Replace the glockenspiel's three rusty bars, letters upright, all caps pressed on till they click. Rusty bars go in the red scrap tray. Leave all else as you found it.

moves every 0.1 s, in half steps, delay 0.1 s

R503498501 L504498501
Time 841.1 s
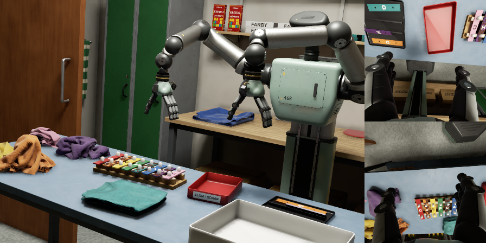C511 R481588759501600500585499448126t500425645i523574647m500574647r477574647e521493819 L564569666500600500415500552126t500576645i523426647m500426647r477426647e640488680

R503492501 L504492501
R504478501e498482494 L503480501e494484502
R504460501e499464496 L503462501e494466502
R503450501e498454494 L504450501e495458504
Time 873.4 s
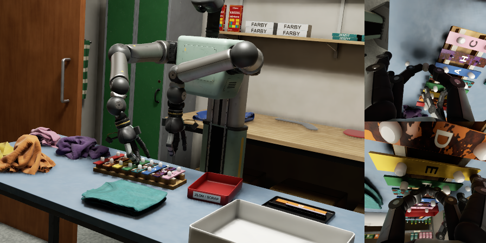C511 R464626694541591490521501598000t500495641i523592637m500504644r477578645e430527770 L497615708501600503465503406009t500515644i523424646m500488646r477423646e555513674

L508570554502514499500t500496499i500494498m500506498r500495498e453546512
L502578518500508500500t500497499i500493497m500505498r500493496
L501562502i500492496r500492496
L502540499500502500500i500493496m500504499r500492496
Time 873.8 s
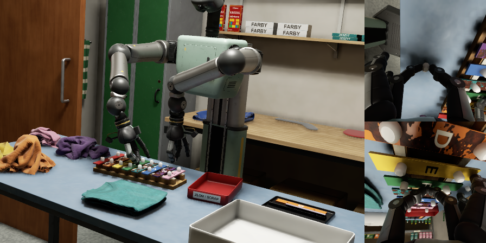C511 R464626694541591490521501598000t500495641i523592637m500504644r477578645e430527770 L499631721502600503455504411010t500516645i523418643m500488646r477418643e545524676

L502526499t500497499i500493496r500493496
L499520498i500494496r500494496
L499512498i500495497
L500504500i500496497m500504498r500496497
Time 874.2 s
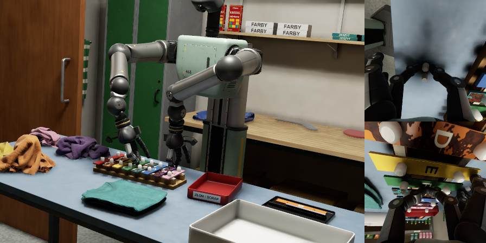C511 R464626694541591490521501598000t500495641i523592637m500504644r477578645e430527770 L499636721502600503454504411011t500516645i523411639m500488647r477411639e544526676

Li500497498r500497498
hold
Lt500499500m500503499
L500504500i500500501m500501500r500501500
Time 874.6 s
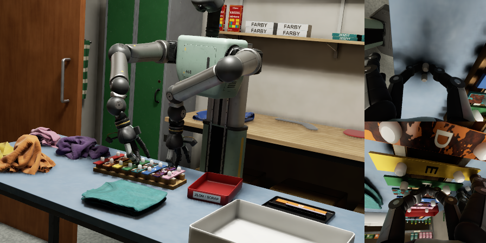C511 R464626694541591490521501598000t500495641i523592637m500504644r477578645e430527770 L499636721502600503454503411011t500516645i523407637m500487647r477407636e544527676

Lt500501500i500501501m500500501r500501501
Lm500499500
L500502500t500502500i500500499
Lt500502500i500500499m500499499
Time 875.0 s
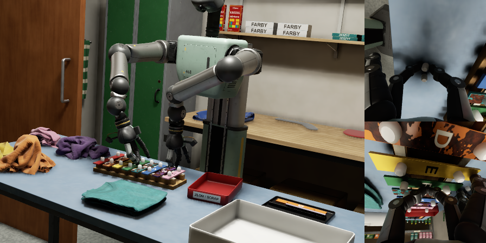C511 R464626694541591490521501598000t500495641i523592637m500504644r477578645e430527770 L499636721502600503454503411012t500516644i523408638m500486647r477407637e544527676

L500500500t500505500m500497499
Lt500508501i500497498m500493500r500497498
Lt500509501i500494496m500495500r500494495
Lt500508501i500492494r500492494
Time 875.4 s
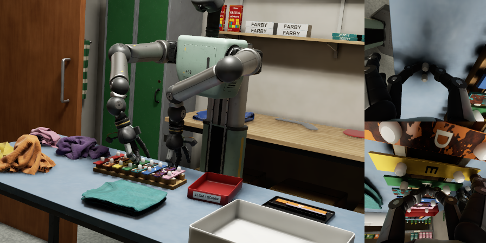C511 R464626694541591490521501598000t500495641i523592637m500504644r477578645e430527770 L499636721502600503454504411018t500519644i523408637m500483647r477407637e544527676

Lt500507501i500493495r500493494
R506530511 L500498500i500495496r500495496
R506516511 L500482500
R506500511 L500462500t500499500i500499499r500497497
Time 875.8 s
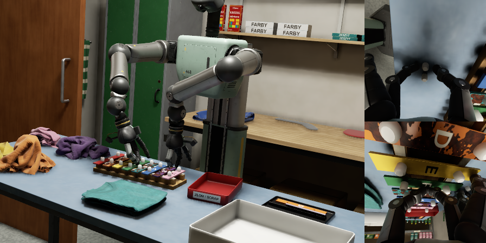C511 R464626694541591490521501598000t500495641i523592637m500504644r477578645e430527770 L499636721502600503454504411028t500525645i523399630m500480647r477400631e544527676

R505482509m500449449 L501442502t500496500r500498498
R504466507i500495503m500449447 L497428499500496500500t500495500i500499499
R500450506i500495503 L482426477500492500500r500498498
R492450507i500495503m500448445 L460434450500488500500r500497497e511452501
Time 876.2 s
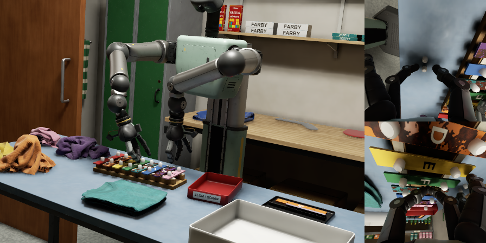C511 R465621695541591491521500598000t500496641i523586640m500505646r477578645e428523772 L498622720502600504456504410025t500523645i523398629m500480647r477399631e548517675

R463466515 L439460426500486500500e501468502
R436486522i500495503 L428486410500486500500e482490508
R437504521i500495502 L423500404500484500500e470504510
R459512516t500531476i500494503m500450449r500496502 L423502404500484500500e460502513
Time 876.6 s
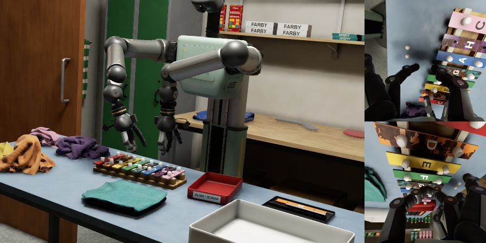C511 R455615698541591491522500598000t500496641i523581644m500505646r477578645e423520777 L485615703502600504466504406024t500522645i523398629m500480647r477399631e546513676

R482508510t500527481i500493503m500454459r500493503 L428500406498486501500e455508515
Rt500522485i500493503m500460468r500493503 L434502410498486501500e448512520
Rt500516489i500493503m500466476r500493503 L450510433498488501500
Rt500510493i500493503m500474484r500493502 L469518458498492501500
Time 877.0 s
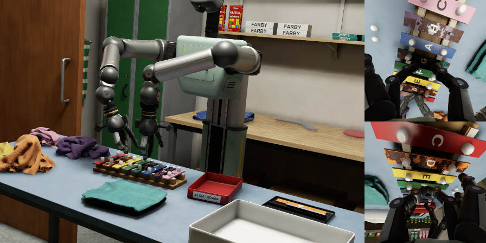C511 R452617699541591491521500598000t500495641i523573647m500505646r477572648e422520778 L469615683502600505476505403024t500522645i523398629m500480647r477399631e536514680

Rt500505497i500493502m500483491r500494502 L485514482
Rt500499499i500493502m500493497r500495501
Rt500496500i500502499m500499500r500503499
Ri500513495m500501500r500513495
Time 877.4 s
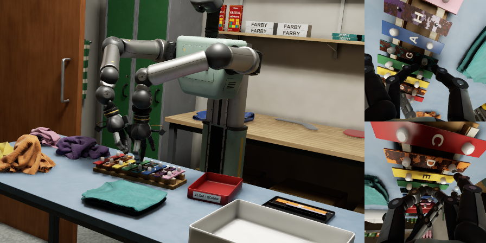C511 R452617699541591491521500598000t500491642i523565649m500504646r477566650e422520778 L466618679501600504478505402024t500522645i523398629m500480647r477399631e534516680

Rt500492501i500537480m500505502r500537480
hold
R501500502t500495502m500503502
R501502502t500496501m500500501 L503498503
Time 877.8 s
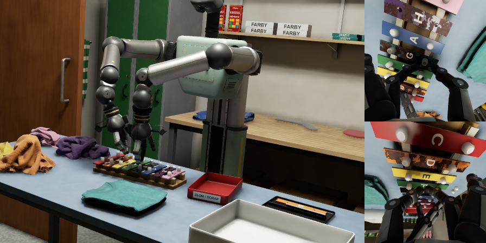C511 R452617699541591491521500598006t500485643i523598633m500508647r477598633e422520777 L466618679501600504478504402024t500522645i523398629m500480647r477399631e534516680

Rt500498501m500498500
Rt500500501
Rm500498499
Rm500498499
Rt500502500
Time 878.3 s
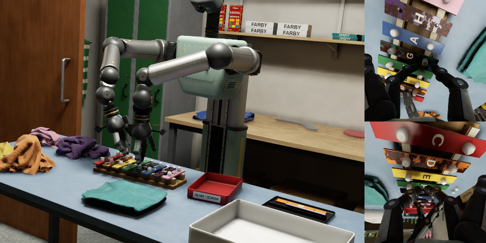C511 R452617699541591491521500598006t500483644i523602630m500507647r477602630e423520777 L467618679501600504478504402024t500522645i523398629m500480647r477399631e534515680

R503502503t500503500
R510518505m500499500
R515534508t500503501m500499500
R515538508t500504501m500498500
R510532505
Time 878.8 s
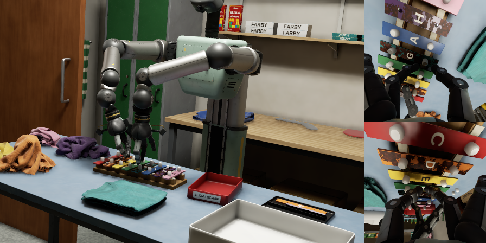C511 R454622700541591491521500598002t500486645i523602630m500505647r477602630e423524777 L467618679501600504478504402024t500522645i523398629m500480647r477399631e534516680

R506528504t500505500
R503524503t500506500
R504532505
R506540506t500502499m500496498
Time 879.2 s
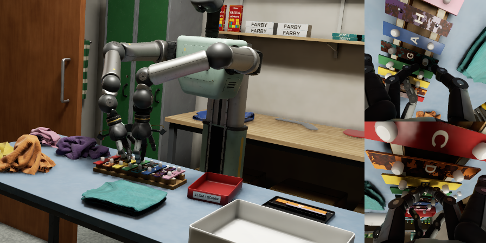C511 R455625699541590489522502598000t500490645i523602630m500506647r477602630e423526776 L467617680501600504478504402024t500522645i523398629m500480647r477399631e534516680

Rt500517490i500498502m500470482r500498502
Rt500531479i500495504m500453460r500495504
R506538511t500537471i500494505m500448445r500494505
Ri500494505m500449447r500494505
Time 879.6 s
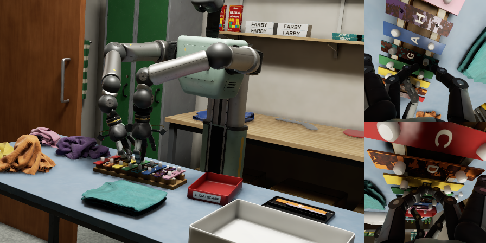C511 R455625698541590488521503598000t500493642i523601631m500504645r477601631e424526776 L467618680501600504478504402024t500522645i523398629m500480647r477399631e534516681

Rt500535473i500494505r500494505 L501502502
Ri500494505m500449448r500494505 L499514504
Rt500534474i500493505r500493505 L499526504
Ri500493505 L499526503
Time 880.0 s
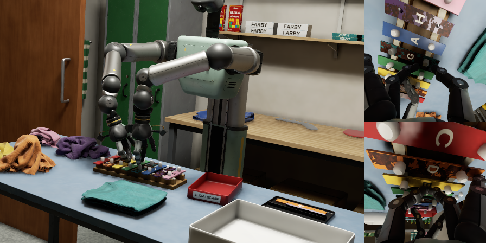C511 R455626698541590489521502598000t500494642i523596635m500503644r477594637e424526776 L467619680501600504478504402024t500522645i523398629m500480647r477399631e534517681

L498520501
Rr500498501 L500518500
Rr500498501 L500514500
Rr500497501
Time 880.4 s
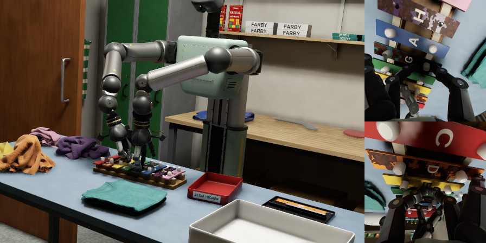C511 R455626698541590489521502598000t500494642i523594636m500503644r477588640e424526775 L467624680501600504479504402023t500521645i523398629m500480647r477399631e533520681

Rr500496502 L501506502500500500500
Rr500496502
Rr500495503
Rr500495502 Lt500498500m500503500r500498498
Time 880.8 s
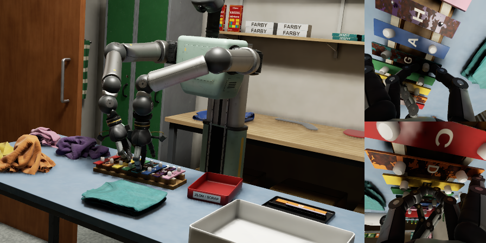C511 R455626698541590489521502598000t500494642i523594636m500503644r477584642e424526775 L467624680501600503479503402023t500521645i523398629m500480647r477399631e533520681

L500504500t500496500m500505500
L500502500m500505500
Rr500498501 Lt500496500m500505500
Lt500496500m500505500
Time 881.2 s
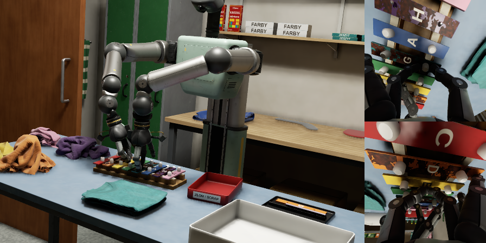C511 R455626698541590490521502598000t500494642i523594636m500503644r477579644e424526775 L467624680501600503479503402016t500518645i523398629m500484647r477400632e533520681

Lt500496500m500505500
Lt500496501m500506500
Lt500494498i500501501m500512495r500498498
Lt500483492i500504504m500528485r500501500
Lt500473484i500506505m500540471r500504503
